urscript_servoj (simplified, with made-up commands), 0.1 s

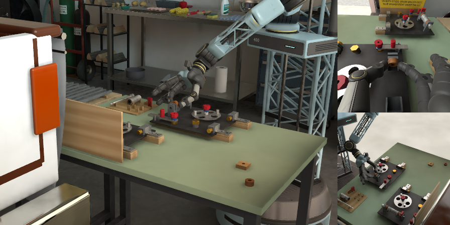R joints -46 74 -53 128 158 73 -36, 744 48 76, 79 23 -57, 28 -96 0, 23, tips 0 -26 176, 30 102 173, 0 20 178, -30 102 173. Torso joints 571. Base. Camera 1964 1552 674, -59 -75 -32, -79 61 2
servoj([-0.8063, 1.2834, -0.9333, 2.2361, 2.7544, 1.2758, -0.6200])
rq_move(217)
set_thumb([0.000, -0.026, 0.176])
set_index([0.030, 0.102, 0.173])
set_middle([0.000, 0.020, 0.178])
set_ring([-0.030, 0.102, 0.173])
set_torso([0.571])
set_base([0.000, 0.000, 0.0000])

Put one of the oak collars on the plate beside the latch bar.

servoj([-0.8045, 1.2879, -0.9286, 2.2270, 2.7576, 1.2696, -0.6193])
rq_move(242)
set_thumb([0.000, -0.021, 0.174])
set_index([0.030, 0.101, 0.173])
set_middle([0.000, 0.014, 0.176])
